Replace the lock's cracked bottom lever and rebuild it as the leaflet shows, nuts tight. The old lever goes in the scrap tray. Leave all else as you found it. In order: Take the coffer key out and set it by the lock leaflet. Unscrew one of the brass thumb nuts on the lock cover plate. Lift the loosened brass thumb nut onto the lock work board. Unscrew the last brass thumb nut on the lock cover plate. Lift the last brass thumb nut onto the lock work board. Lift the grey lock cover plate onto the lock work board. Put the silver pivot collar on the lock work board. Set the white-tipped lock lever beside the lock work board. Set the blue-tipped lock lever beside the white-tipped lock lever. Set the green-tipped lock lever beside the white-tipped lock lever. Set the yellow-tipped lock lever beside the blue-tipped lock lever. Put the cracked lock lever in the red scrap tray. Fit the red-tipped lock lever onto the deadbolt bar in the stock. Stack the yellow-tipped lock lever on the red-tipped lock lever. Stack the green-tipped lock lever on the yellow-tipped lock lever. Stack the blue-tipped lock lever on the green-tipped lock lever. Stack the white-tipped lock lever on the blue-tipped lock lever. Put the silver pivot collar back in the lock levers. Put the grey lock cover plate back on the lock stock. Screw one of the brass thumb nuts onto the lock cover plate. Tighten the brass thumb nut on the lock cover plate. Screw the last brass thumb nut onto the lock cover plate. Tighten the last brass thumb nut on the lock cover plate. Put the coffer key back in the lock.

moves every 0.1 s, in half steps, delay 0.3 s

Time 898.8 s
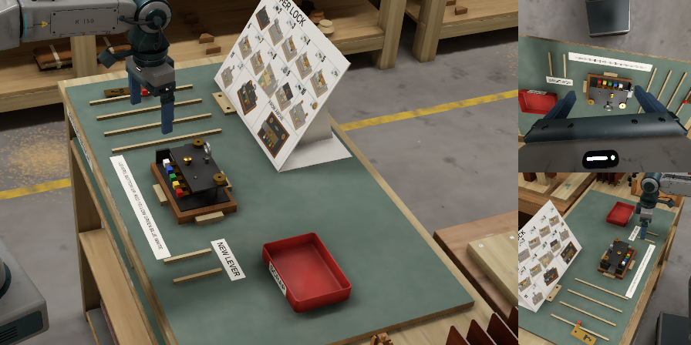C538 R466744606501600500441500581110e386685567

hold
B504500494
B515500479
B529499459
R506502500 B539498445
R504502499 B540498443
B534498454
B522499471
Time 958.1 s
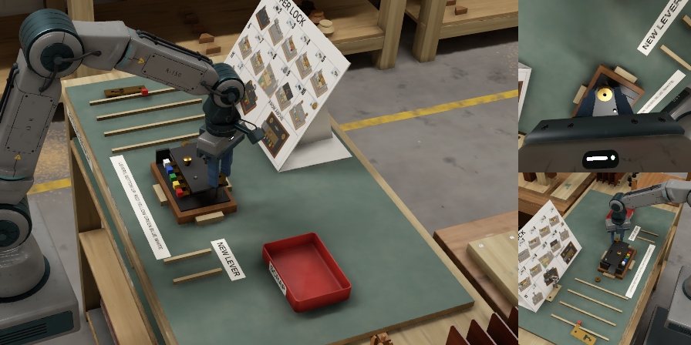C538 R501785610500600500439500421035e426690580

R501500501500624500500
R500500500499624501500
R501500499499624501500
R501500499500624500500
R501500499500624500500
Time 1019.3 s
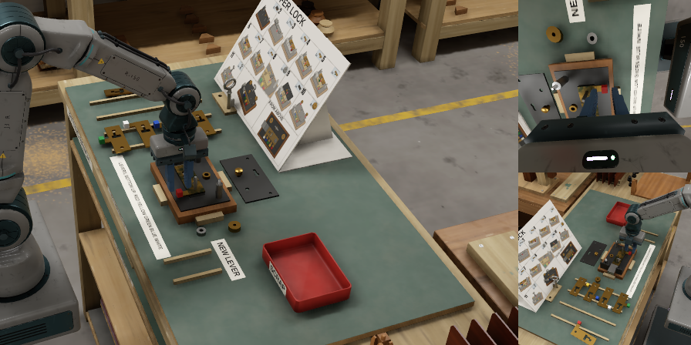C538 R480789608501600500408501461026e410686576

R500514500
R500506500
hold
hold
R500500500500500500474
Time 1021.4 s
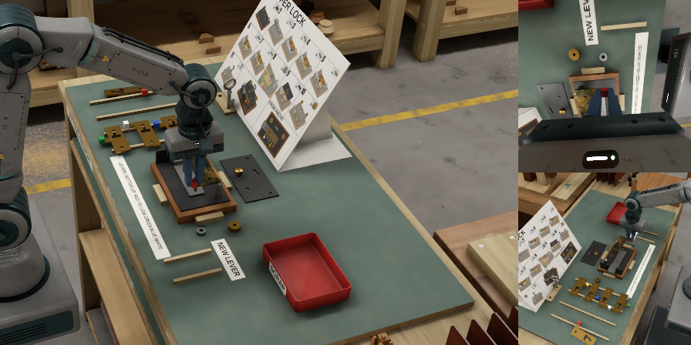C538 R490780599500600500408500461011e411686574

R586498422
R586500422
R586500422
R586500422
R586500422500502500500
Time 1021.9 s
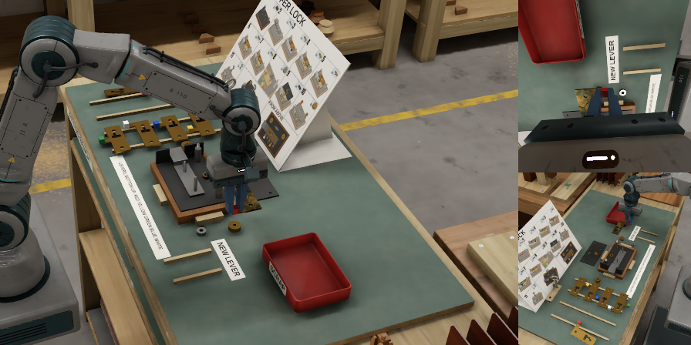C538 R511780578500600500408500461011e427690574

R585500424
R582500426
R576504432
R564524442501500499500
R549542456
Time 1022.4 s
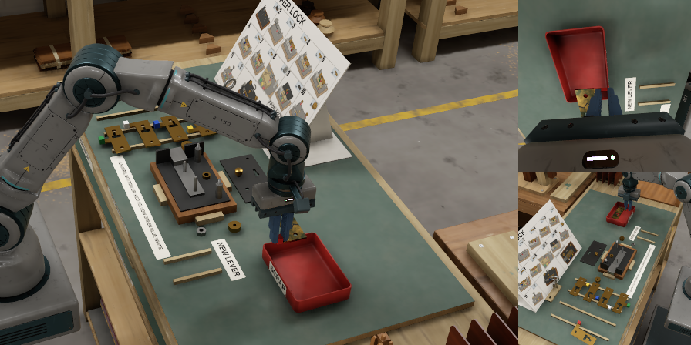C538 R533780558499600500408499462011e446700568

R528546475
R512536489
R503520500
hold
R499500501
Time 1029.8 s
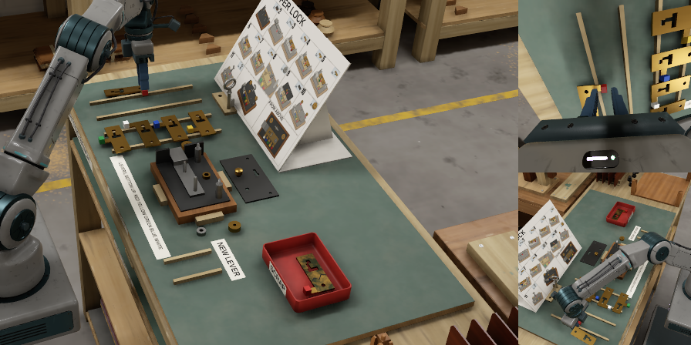C538 R450795713508598484528483406024e428722637

R501512499
R501508499
hold
hold
R500500500500500500476
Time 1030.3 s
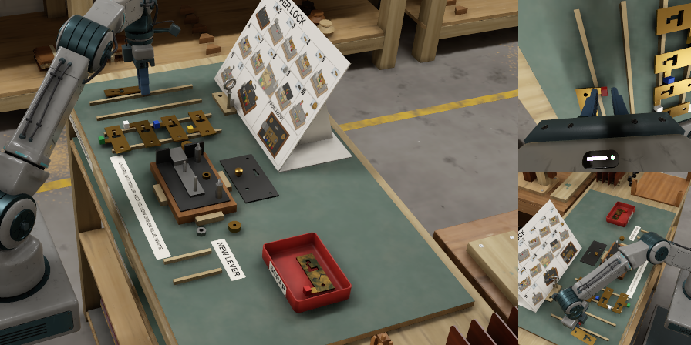C538 R450798713508598484528483406024e429723638

R500500500
hold
hold
hold
R500490500
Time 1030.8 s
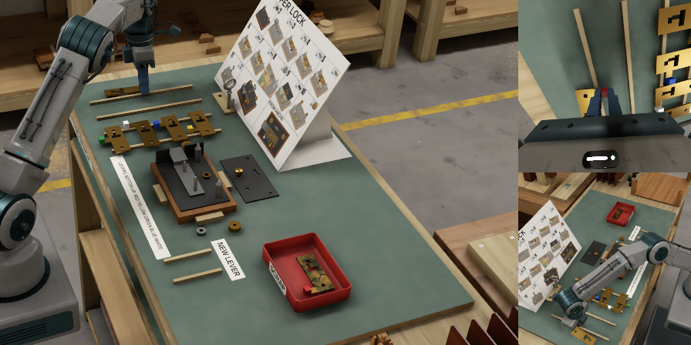C538 R450799713508598484528483406011e429723638

R500474500
R500446494
R504420486
R510412464501506501500
R517422441501514501500
R524446416504530502500
R528470402506546503500
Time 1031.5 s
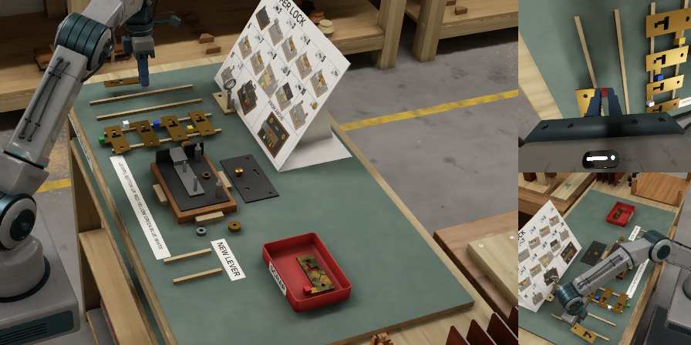C538 R450786711508598484528483406011e428717633

R529488392506552503500
R529496392504550502500e482442417
R529498392504546499500
R531498394506544500500
R532500393506542500500
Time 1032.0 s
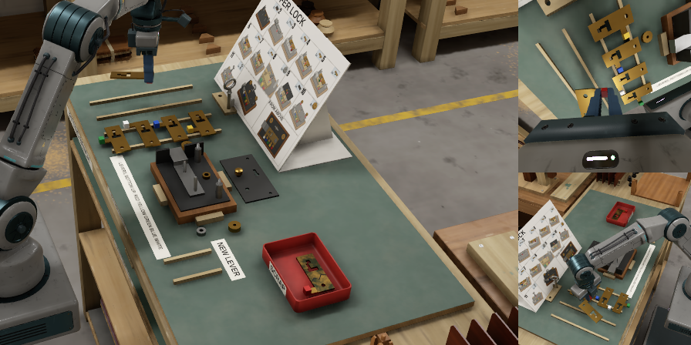C538 R456777691502599487500487401011e427704616

R532500393504542499500
R532498393504544499500
R534498394504544499500
R534498394504544499500
R532498393503542497500
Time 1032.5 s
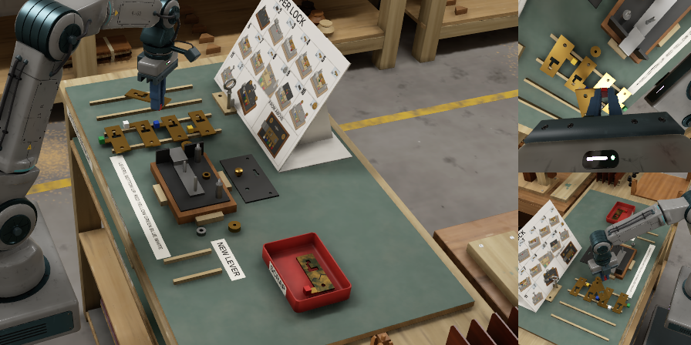C538 R464777663498600492461492408011e420692596

R532498393503542497500
R532498393503542497500
R533500397504542496500
R532500398504542496500
R528506412502536496500
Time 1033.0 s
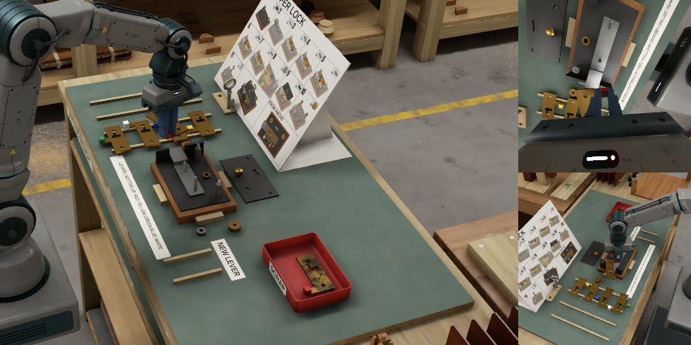C538 R472777635498600497429496430011e412687582

R522512432500530497500
R515522457500518497500
R507528478501508499500
R502524493
hold
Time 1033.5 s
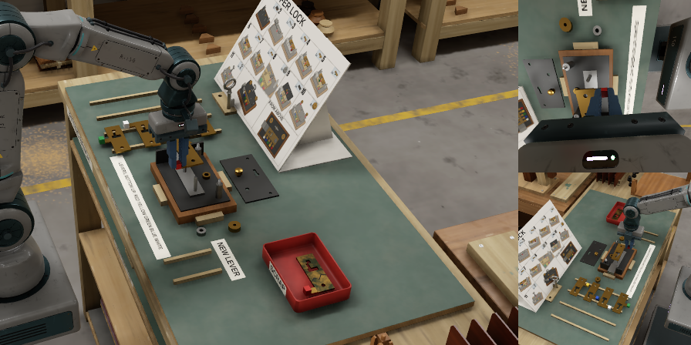C538 R479778611500600500409500458011e406685575

R500500500
hold
hold
R500502500
R500504500
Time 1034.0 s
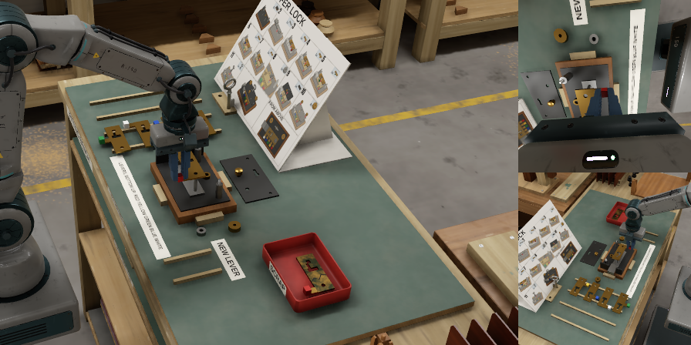C538 R480783608501600500408501461011e407686575

R500506500501500501500
R500508500
R500510500
R500510500
R500510500
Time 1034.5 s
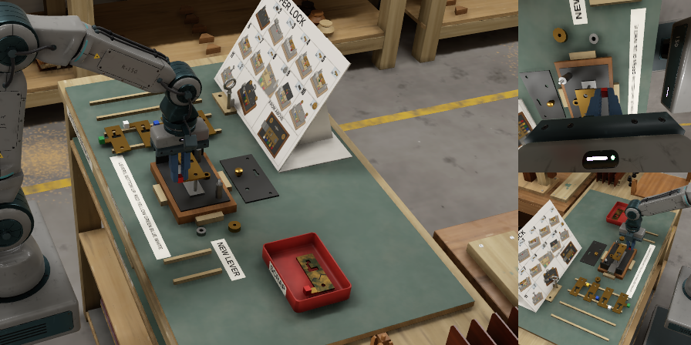C538 R480784608500600501408501461011e408686575

R500510500
R500510500
R500510500
R500510500
R500510500
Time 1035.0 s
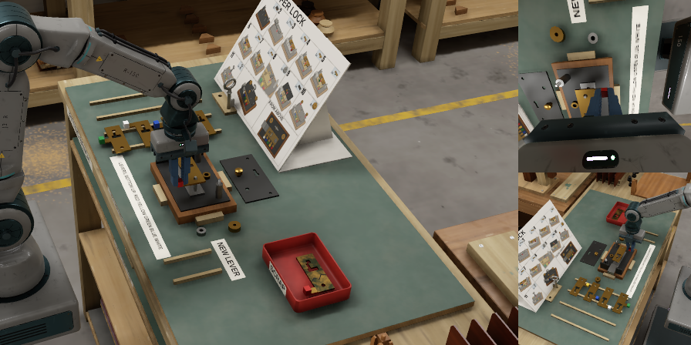C538 R480787608500600501408501461011e409686576

R500510500
R500510500
R500508500
R500508500
R500510500
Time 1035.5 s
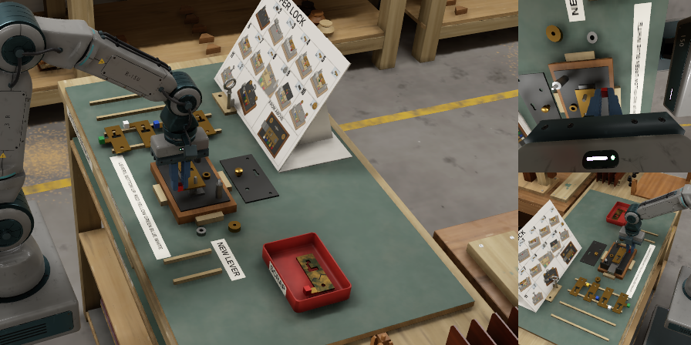C538 R480790608500600501408501461011e410686576

R500510500
R500510500
R501510501
hold
R500502500
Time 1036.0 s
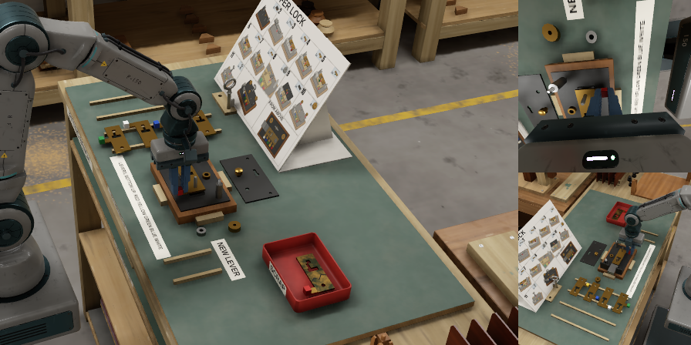C538 R480792608500600501408500461011e412686577

hold
hold
R500500500500500500513
hold
hold
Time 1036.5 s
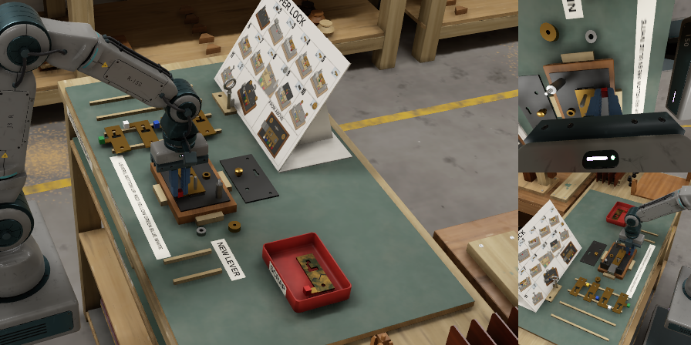C538 R480793608501600501408501461011e412687577

hold
R500496500
R500482500
R501464504
R502446520
R501444543
R499462568
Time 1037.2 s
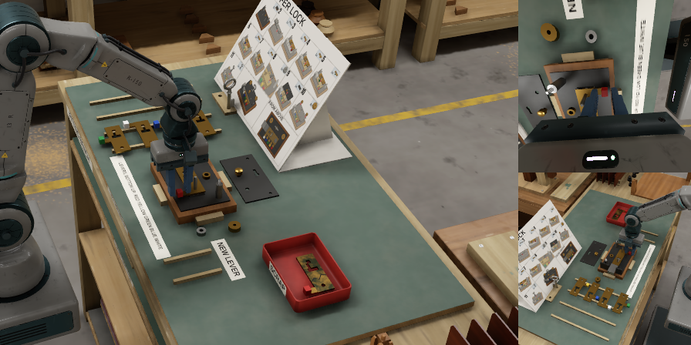C538 R480792608500600501408501461024e412686577

R500484589
R500496605
R500500613499500501500
R501500618
R501500618
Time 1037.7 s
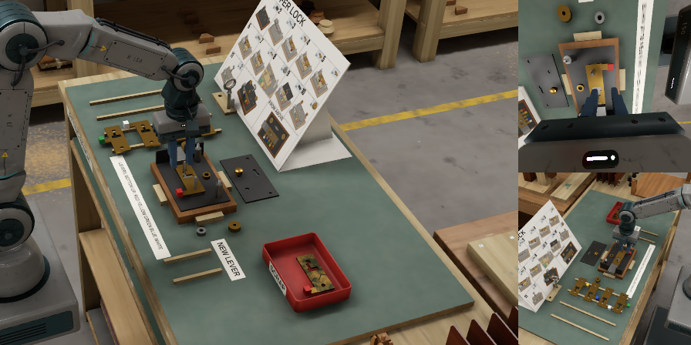C538 R480782621501600501408501461024e412687579

R501500618
R501502615
R501506612
R501518602
R502542582
